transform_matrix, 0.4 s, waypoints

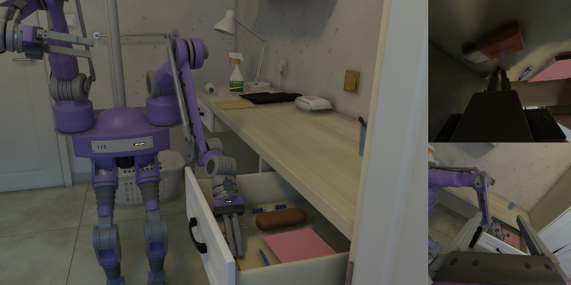R 423 -51 504, -13 97 -19, 91 20 36, 80. L 664 268 14, 75 -4 -66, 5 100 0, 6. Camera 1371 41 554, -92 23 -32, 24 97 -1
right matrix: -0.387 0.912 -0.132 0.423 0.129 0.196 0.972 -0.051 0.913 0.360 -0.193 0.504; gripper: 0.080
left matrix: -0.657 0.049 0.752 0.664 0.032 0.999 -0.037 0.268 -0.753 0.000 -0.658 0.014; gripper: 0.006

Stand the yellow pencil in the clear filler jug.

left matrix: -0.658 0.049 0.752 0.664 0.032 0.999 -0.037 0.269 -0.753 0.000 -0.659 0.031; gripper: 0.000
